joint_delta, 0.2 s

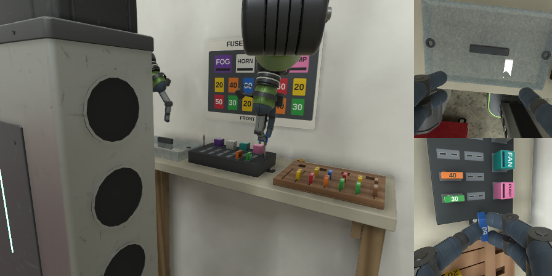R joints -20 -7 103 11 -110 16, 424 -78 966, 40 14 -91, 91 4 41, 2, tips 0 -9 144, 12 10 146, -12 10 146. L joints 27 -4 103 38 -112 72, 405 312 986, 4 1 -100, -1 -100 -1, 80, tips 0 50 145, 12 -48 147, -12 -48 147. Torso joints 834. Base. Camera -296 -344 1118, 83 52 -22, 54 -84 1

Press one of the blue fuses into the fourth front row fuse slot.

R511498498648556743498t500527483i500475486m500474486 L500500500500500500501t500500501i500500500m500500500 B500500500
